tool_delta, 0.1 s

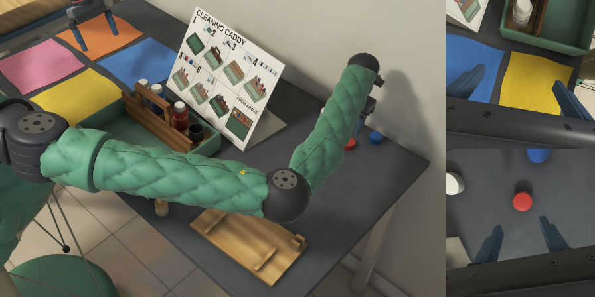R 369 1030 1075, -1 100 0, 71 1 -70, 59. L -397 904 1343, 29 92 -28, -68 0 -73, 110. Base. Camera 1929, 0 72 69, 100 0 0

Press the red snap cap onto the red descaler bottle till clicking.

R521507532499501500500 L500500500 B500500500
